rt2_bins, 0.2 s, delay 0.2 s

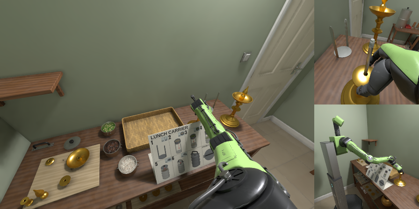R 493 -677 165, 39 -16 -91, -39 -92 0, 39, tips 15 10 125, 15 82 125, 7 45 63, -10 43 56. Base. Head -33 40. Camera 122 -48 802, 64 -42 -64, -55 -84 0

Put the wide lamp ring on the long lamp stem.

0 127 128 126 128 128 129 194 128 128 128 128 128 128 128 128 128 128 128 128 128 128 128 128 128
